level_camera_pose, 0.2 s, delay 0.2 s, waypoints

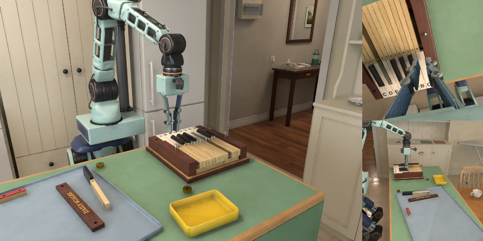R -32 337 923, -1 100 0, -84 -1 -54, 16. Base. Camera 472, 0 32 95, 100 0 0
R492584481499600500416499446016 B500500500

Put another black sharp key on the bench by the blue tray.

R507585490499600501416500446016 B500499500
